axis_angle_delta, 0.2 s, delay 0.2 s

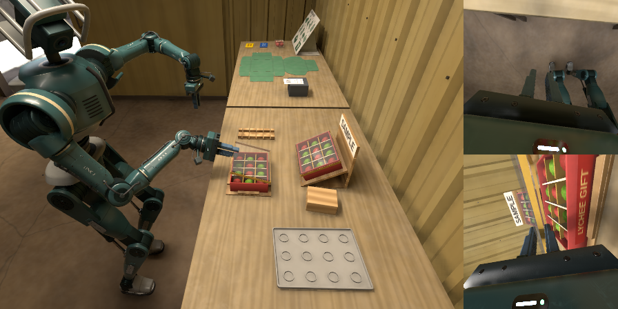R 602 -34 100, 96 -8 -26, -26 -1 -96, 17. L 419 297 140, -1 -1 -100, -24 -97 1, 20. Base. Camera 617 -860 746, -3 78 -62, 100 1 -4

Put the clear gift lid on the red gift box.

right position: 0.0 -0.3 -0.6; rotation: 0.96 -0.29 -0.05 0.5; gripper: 1.0
left position: 0.0 0.0 0.0
base: 0.0 0.0 0.0
